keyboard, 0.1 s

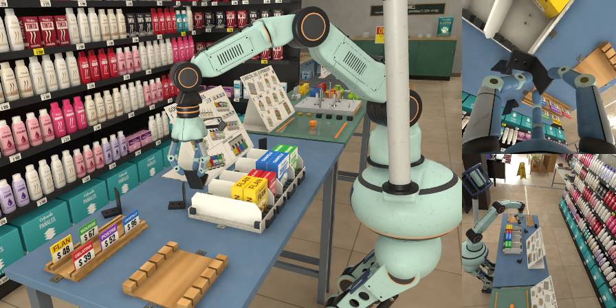R -118 403 971, 1 100 -5, -28 -5 -96, 34, tips 0 -21 143, 26 10 145, -25 9 145. Base. Camera 565, -1 35 94, 100 3 0

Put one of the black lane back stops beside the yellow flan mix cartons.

> d8 r1 w4 k2 q7 l2 x15
